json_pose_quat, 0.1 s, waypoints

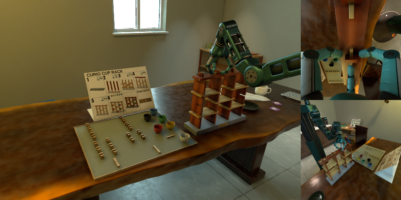R 480 -396 316, 0 0 -100, -38 92 0, 45, tips 0 -31 137, 26 15 137, -26 15 136. Base. Camera 385 703 605, 36 -84 -39, -92 -40 2
{"arm": {"position": [0.480, -0.396, 0.316], "rotation": [0.000, 0.195, -0.981, -0.002], "gripper": 0.045, "thumb": [0.000, -0.031, 0.137], "index": [0.026, 0.015, 0.137], "middle": [-0.026, 0.015, 0.136]}, "base": [0.000, 0.000, 0.000]}

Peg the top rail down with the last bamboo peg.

{"arm": {"position": [0.482, -0.393, 0.337], "rotation": [-0.004, 0.197, -0.980, -0.005], "gripper": 0.042, "thumb": [0.000, -0.030, 0.137], "index": [0.023, 0.014, 0.137], "middle": [-0.024, 0.014, 0.136]}, "base": [-0.001, 0.000, 0.000]}
